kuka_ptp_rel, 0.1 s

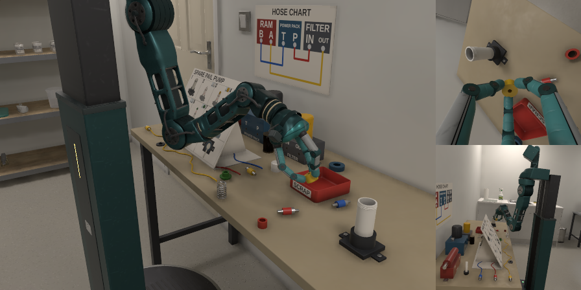R joints 68 8 120 -19 -60 -153, 230 -463 136, 17 -50 -85, 8 86 -50, 25, tips 0 -17 152, 19 11 152, -21 12 152. Torso joints 621. Base. Camera -433 -1002 527, 55 75 -36, 80 -60 -2

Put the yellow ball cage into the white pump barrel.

PTP_REL {A1 0.99, A2 5.92, A3 -4.95, A4 1.79, A5 -4.47, A6 -1.91}
GRIP(9.5)
